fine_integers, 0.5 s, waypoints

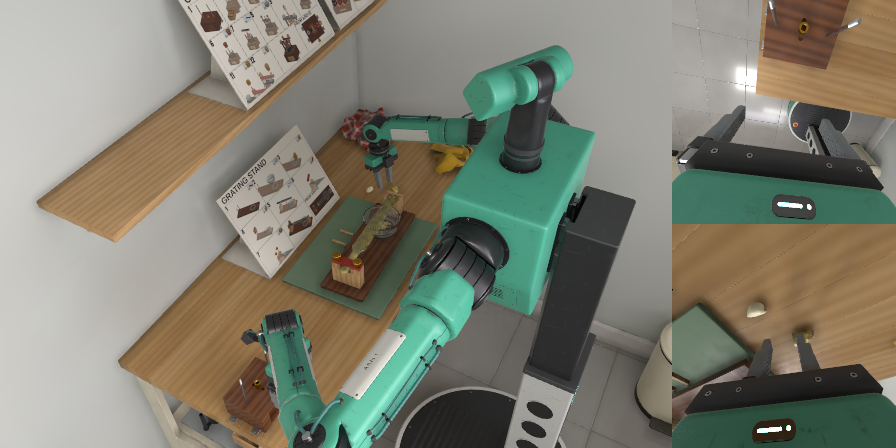R 608 -482 47, -17 5 -98, -30 -95 0, 36. L 379 405 201, -1 0 -100, 1 -100 0, 110. Base. Camera -179 1010 1483, 40 -60 -69, -86 -51 -6
60780,-48204,4686,-30678,4717,2706,3572,37876,40489,20114,31406,111,-131,11000,0,0,0

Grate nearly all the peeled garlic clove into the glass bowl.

62387,-47148,4701,-31200,-5088,2548,3572,37864,40499,20115,31426,5,-22,11000,18,59,0
